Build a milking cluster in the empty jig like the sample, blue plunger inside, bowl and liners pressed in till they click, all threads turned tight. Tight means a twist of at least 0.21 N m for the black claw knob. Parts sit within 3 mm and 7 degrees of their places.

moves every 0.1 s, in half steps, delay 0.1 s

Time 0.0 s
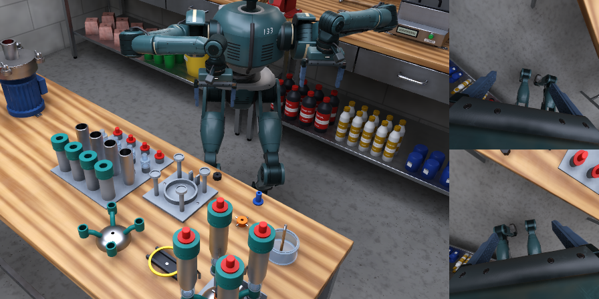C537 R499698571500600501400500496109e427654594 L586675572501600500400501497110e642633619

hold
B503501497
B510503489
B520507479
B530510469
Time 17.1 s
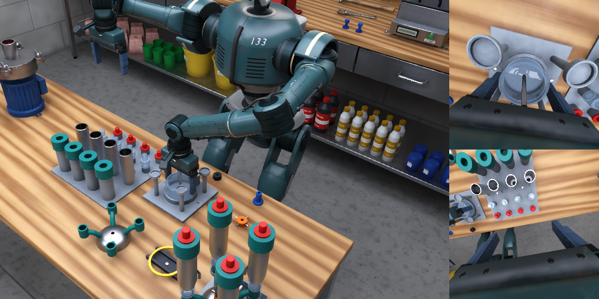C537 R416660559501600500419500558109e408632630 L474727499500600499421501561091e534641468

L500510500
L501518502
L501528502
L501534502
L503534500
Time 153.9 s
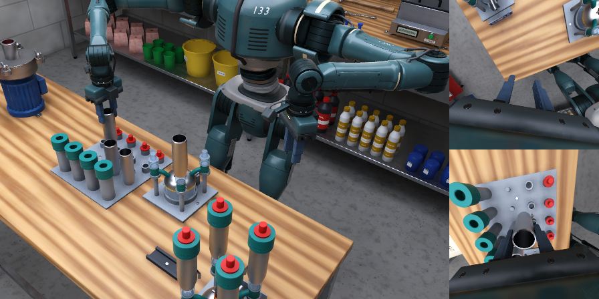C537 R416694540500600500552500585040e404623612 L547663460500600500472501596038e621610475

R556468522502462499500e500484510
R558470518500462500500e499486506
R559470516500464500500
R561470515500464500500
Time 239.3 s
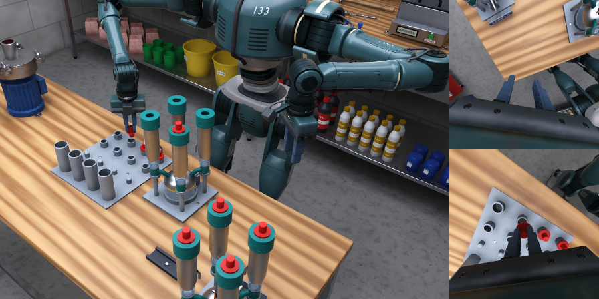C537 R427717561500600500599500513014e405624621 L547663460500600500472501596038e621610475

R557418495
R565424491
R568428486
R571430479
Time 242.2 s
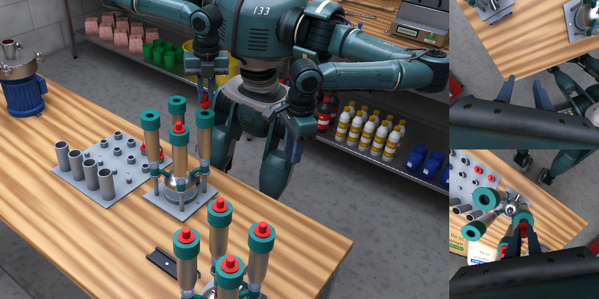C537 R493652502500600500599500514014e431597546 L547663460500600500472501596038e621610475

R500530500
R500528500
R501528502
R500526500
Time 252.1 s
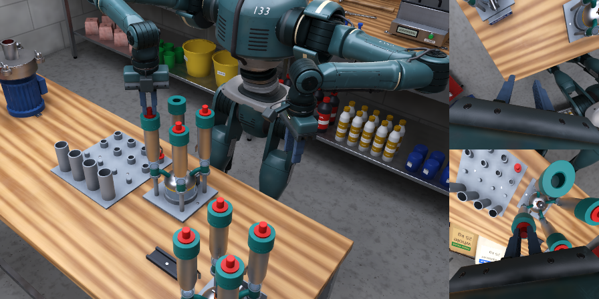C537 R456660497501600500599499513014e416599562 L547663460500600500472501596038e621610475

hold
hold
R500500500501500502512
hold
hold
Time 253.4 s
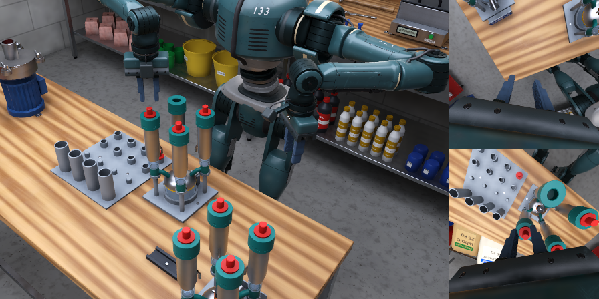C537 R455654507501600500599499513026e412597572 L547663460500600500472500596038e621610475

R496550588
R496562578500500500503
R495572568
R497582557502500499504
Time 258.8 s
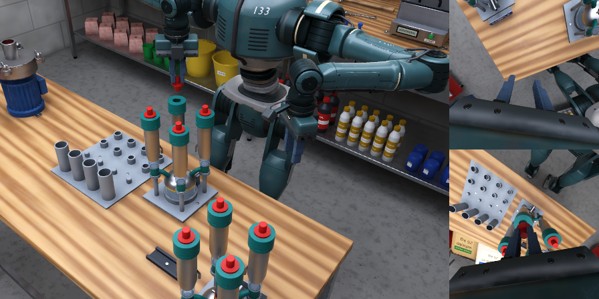C537 R473650519500600501599500513014e415591568 L547663459500600500472501596038e621610474

hold
hold
hold
R498508501
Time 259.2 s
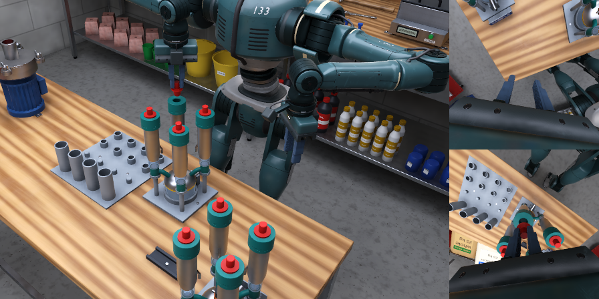C537 R472651518500600500599500513014e415592568 L547663460500600500472501596038e621610475

R497514503
R498518504
R498518501
R500520500
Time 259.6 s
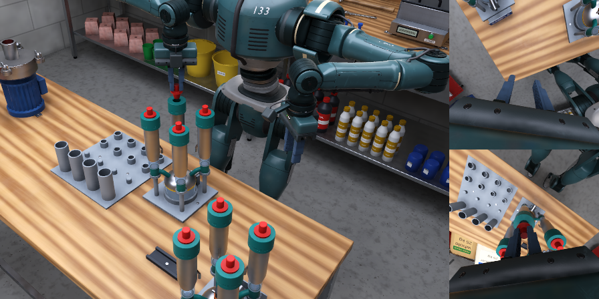C537 R472654519500600500599500513014e415593568 L547663460500600500472501596038e621610475

R500520500
R500524500
R500528500
R501526502
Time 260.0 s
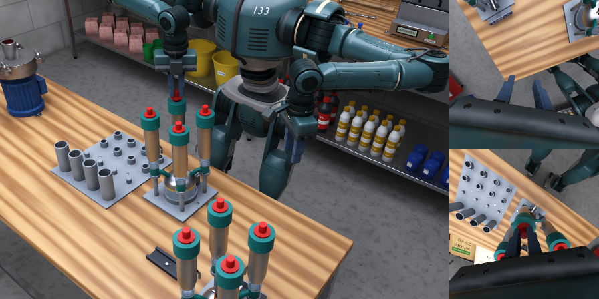C537 R472659519500600500599500513014e415595567 L547663460500600500472501596038e621610475

R501524502
R498522501
hold
R498510501
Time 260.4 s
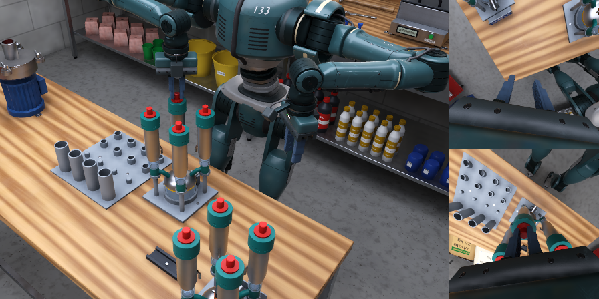C537 R472660519500600500599500513014e414596567 L547663460500600499472501596038e621610475

R498502501
R498500501
hold
hold
R500500500
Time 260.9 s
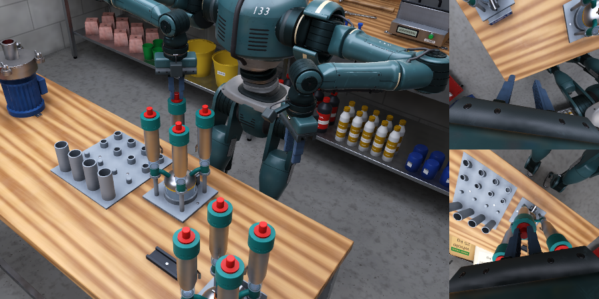C537 R472660519500600500599500513014e414596567 L547663460500600500472501596038e621610475

R500500500501500502512
hold
hold
hold
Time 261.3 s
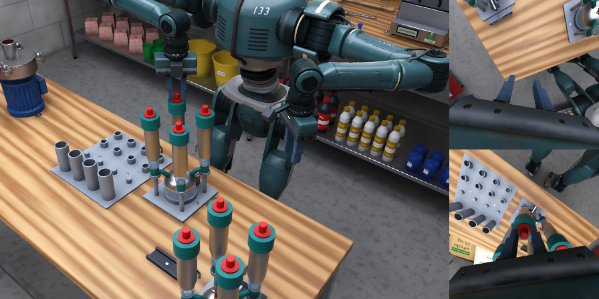C537 R472660519499600500599501513026e414596567 L547663460500600500472501596038e621610475

R500496500
R500476500
R495456504500500500505e500474516
R480448523e488472540
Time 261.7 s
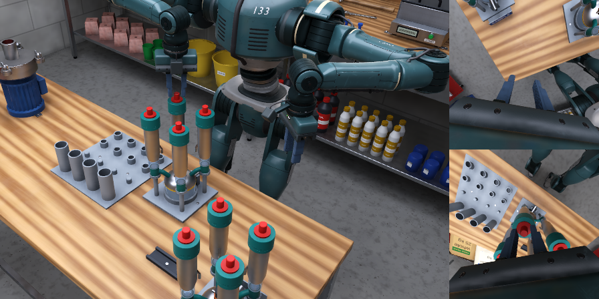C537 R472657519499600500599500513026e415595567 L547663459500600500472501596038e621610475

R465448549500500500525e476480566
R450454566e468492587
R440462576502500499520e469502602
R439472580e472512609
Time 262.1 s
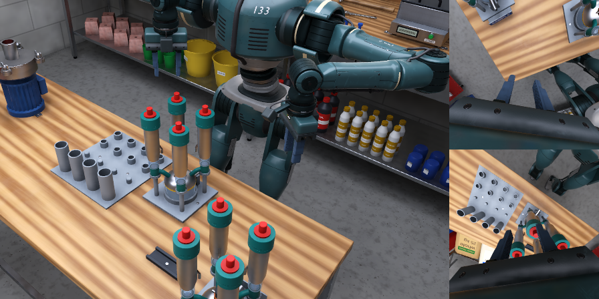C537 R461645532500600500599500513057e409591586 L547663460500600500472500596038e621610475

R442484578e478520607
R453502563
R467516545
R482514522
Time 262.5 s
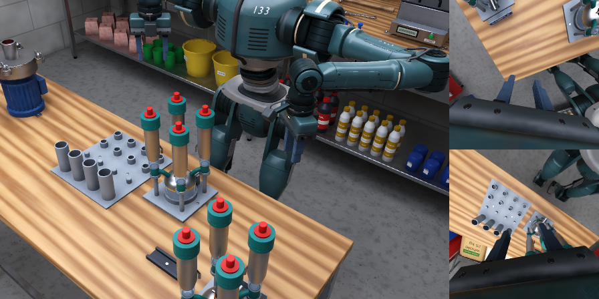C537 R451644546500600500599500513059e405596605 L547663460500600500472501596038e621610475

hold
hold
hold
hold
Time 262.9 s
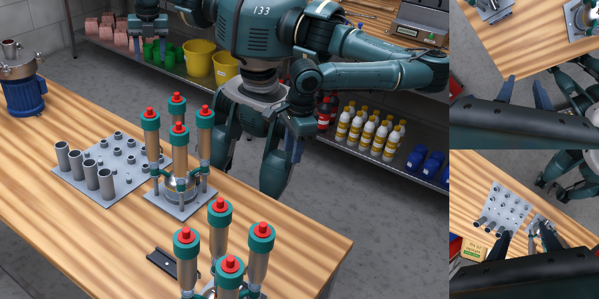C537 R450645546500600501599500513059e405597606 L547663460500600500472501596038e621610475

hold
hold
hold
hold
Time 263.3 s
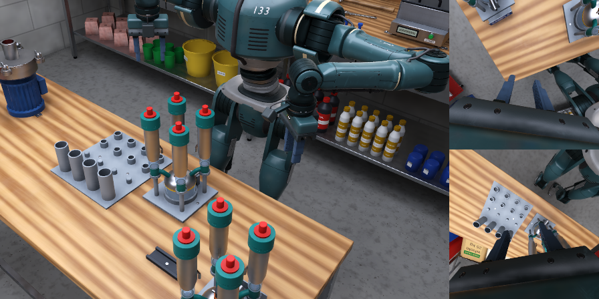C537 R450645546500600501599500513059e405597606 L547663460500600500472501596038e621610475

hold
hold
hold
hold
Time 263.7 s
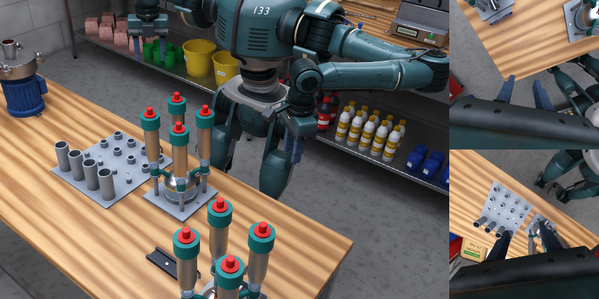C537 R450645546500600501599500513059e405597606 L547663460500600500472501596038e621610475

done
